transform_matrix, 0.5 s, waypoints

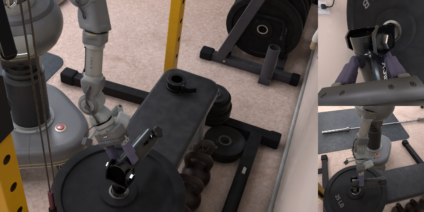R 509 356 540, 44 44 -78, -43 -66 -62, 62. Camera 1421 243 1632, -72 16 -68, 15 99 7
matrix: 0.786 -0.431 0.442 0.509 -0.610 -0.657 0.443 0.356 0.100 -0.618 -0.780 0.540; gripper: 0.062

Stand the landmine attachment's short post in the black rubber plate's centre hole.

matrix: 0.788 -0.432 0.440 0.507 -0.610 -0.651 0.453 0.355 0.090 -0.625 -0.776 0.543; gripper: 0.076
